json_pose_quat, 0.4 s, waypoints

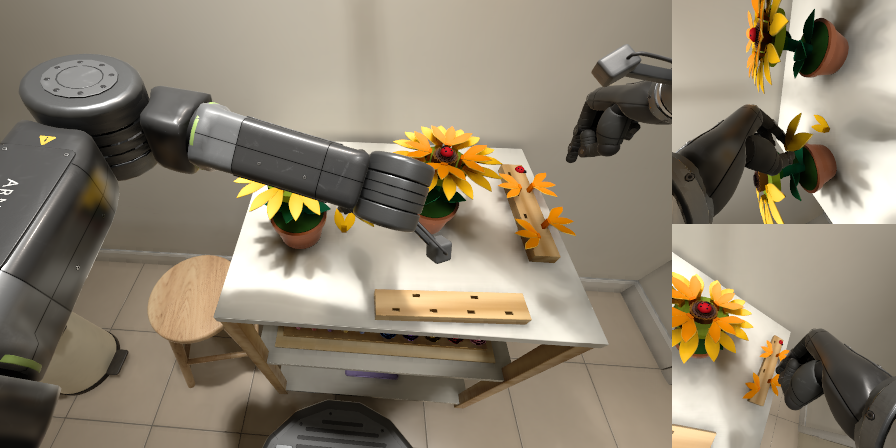R 490 -321 1047, 0 0 -100, 100 -7 0, 0, tips 21 44 80, 17 48 125, 6 43 74, -10 40 66, -22 39 60. L 457 15 952, 23 55 -81, -90 43 4, 3, tips 15 -34 124, 16 -58 125, 6 -44 72, -10 -40 64, -22 -39 58. Base. Head 5 49. Camera 95 3 1360, 61 6 -79, 8 -100 -1
{"right": {"position": [0.490, -0.321, 1.047], "rotation": [0.001, 0.731, 0.682, 0.001], "gripper": 0.000, "thumb": [0.021, 0.044, 0.080], "index": [0.017, 0.048, 0.125], "middle": [0.006, 0.043, 0.074], "ring": [-0.010, 0.040, 0.066], "little": [-0.022, 0.039, 0.060]}, "left": {"position": [0.457, 0.015, 0.952], "rotation": [0.254, -0.502, 0.807, 0.180], "gripper": 0.003, "thumb": [0.015, -0.034, 0.124], "index": [0.016, -0.058, 0.125], "middle": [0.006, -0.044, 0.072], "ring": [-0.010, -0.040, 0.064], "little": [-0.022, -0.039, 0.058]}, "base": [0.000, 0.000, 0.000], "head": [0.082, 0.861]}

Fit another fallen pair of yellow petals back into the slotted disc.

{"right": {"index": [0.017, 0.048, 0.124], "middle": [0.006, 0.043, 0.075]}, "left": {"position": [0.485, 0.056, 1.013], "rotation": [0.197, -0.543, 0.806, 0.130], "gripper": 0.000, "thumb": [0.015, -0.035, 0.123], "index": [0.016, -0.057, 0.126], "little": [-0.021, -0.039, 0.059]}}
